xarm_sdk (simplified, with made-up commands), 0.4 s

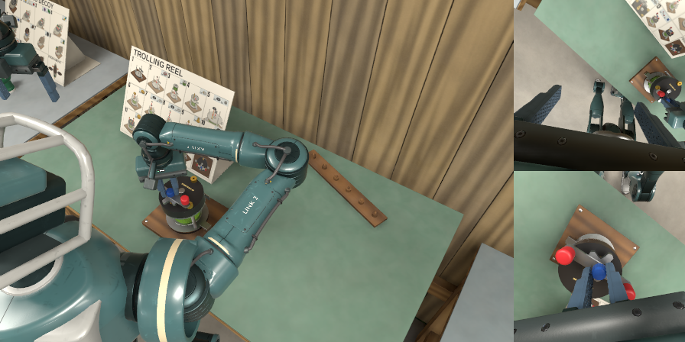R 369 -89 178, 0 0 -100, -29 96 0, 21. L 438 208 415, 0 0 -100, 0 -100 0, 110. Base. Camera -223 -403 990, 64 9 -77, 11 -99 -3
right.set_servo_cartesian([368.9, -89.4, 177.8, 180.0, -0.2, -162.9])
right.set_gripper_position(162)
left.set_servo_cartesian([437.9, 208.0, 415.1, 179.8, 0.3, 0.1])
left.set_gripper_position(850)
base.move(0.0, 0.0, 0.0)

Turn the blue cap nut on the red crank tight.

right.set_servo_cartesian([369.8, -89.7, 177.8, 180.1, -0.1, -216.6])
right.set_gripper_position(115)
left.set_servo_cartesian([438.0, 208.3, 415.0, 179.8, 0.3, 0.1])
base.move(0.1, -0.1, 0.0)
